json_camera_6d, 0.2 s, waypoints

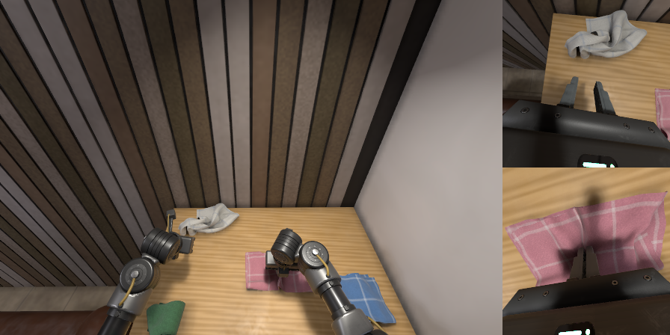R 103 369 787, 1 68 73, 100 3 -4, 3. L -238 259 773, -2 27 96, 99 15 -2, 30. Base. Head 0 38. Camera 1610, 0 -79 -62
{"right": {"position": [0.103, 0.369, 0.787], "rotation": [0.046, -0.732, 0.680, 0.999, 0.029, -0.037], "gripper": 0.003}, "left": {"position": [-0.238, 0.259, 0.773], "rotation": [0.147, -0.952, 0.267, 0.989, 0.146, -0.022], "gripper": 0.030}, "base": [0.000, 0.000, 0.000], "head": [0.000, 0.664]}

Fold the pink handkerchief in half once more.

{"right": {"position": [0.103, 0.370, 0.788], "rotation": [0.044, -0.730, 0.682, 0.999, 0.028, -0.035], "gripper": 0.001}, "left": {"position": [-0.238, 0.259, 0.774], "rotation": [0.147, -0.952, 0.268, 0.989, 0.146, -0.022], "gripper": 0.030}, "base": [0.000, 0.000, 0.000], "head": [-0.001, 0.665]}
